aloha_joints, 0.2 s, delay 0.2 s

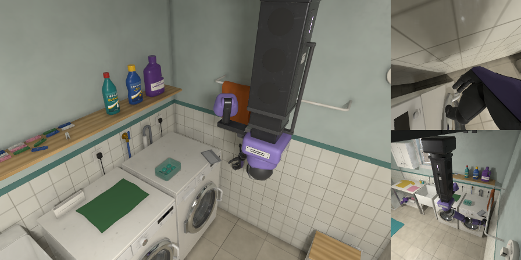R joints 68 44 39 -37 -61 112, 388 -549 770, 76 26 -60, -38 -57 -73, 41, tips 15 20 122, 21 75 123, 4 75 123, -12 76 120, -28 78 107. Torso joints 488. Base. Camera -244 901 2027, 49 -71 -51, -82 -57 0
[1.179, 0.766, 0.675, -0.653, -1.064, 1.959, 0.44, 0.015, 0.020, 0.122, 0.021, 0.075, 0.123, 0.004, 0.075, 0.123, -0.012, 0.076, 0.120, -0.028, 0.078, 0.107, 0.488, 0.000, 0.000, 0.000]

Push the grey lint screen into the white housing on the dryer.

[1.262, 0.863, 0.430, -1.066, -0.805, 2.407, 0.43, 0.015, 0.020, 0.122, 0.021, 0.075, 0.123, 0.004, 0.075, 0.123, -0.013, 0.076, 0.120, -0.028, 0.078, 0.107, 0.487, 0.000, 0.000, 0.000]
